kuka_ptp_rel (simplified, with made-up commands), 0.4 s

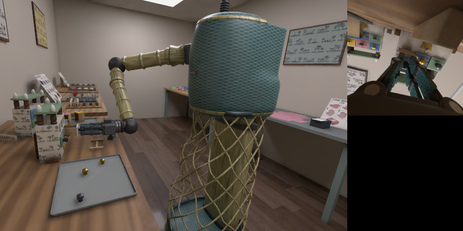R joints 80 37 45 115 -32 96 130, 717 -162 75, 100 -3 1, 3 100 0, 15. Torso joints 804. Base. Camera 719 800 394, -45 -86 -25, -89 45 6

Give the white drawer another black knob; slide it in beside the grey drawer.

PTP_REL {A1 0.16, A2 -0.13, A3 0.24, A4 -0.63, A5 0.34, A6 -0.66, A7 0.13}
GRIP(0.0)
